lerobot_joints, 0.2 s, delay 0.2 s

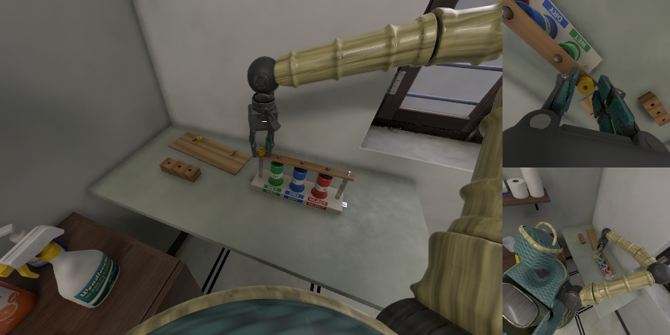R joints 133 44 53 119 -65 -73 68, 628 -173 1058, 1 0 -100, 12 99 0, 35. Torso joints 611. Base. Head -13 44. Camera 130 -20 1464, 71 -17 -69, -23 -97 0
{"j1.pos": 133.2, "j2.pos": 44.0, "j3.pos": 53.2, "j4.pos": 118.7, "j5.pos": -65.4, "j6.pos": -73.3, "j7.pos": 67.8, "grip.pos": 31, "t1.pos": 610.5, "forward.pos": 0.0, "left.pos": 0.0, "turn_left.pos": 0.0, "pan.pos": -13.4, "tilt.pos": 43.5}

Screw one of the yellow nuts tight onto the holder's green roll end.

{"j1.pos": 128.1, "j2.pos": 46.3, "j3.pos": 59.4, "j4.pos": 118.7, "j5.pos": -68.3, "j6.pos": -77.4, "j7.pos": 21.7, "grip.pos": 31, "t1.pos": 612.1, "forward.pos": 0.0, "left.pos": 0.0, "turn_left.pos": 0.0, "pan.pos": -13.4, "tilt.pos": 43.5}
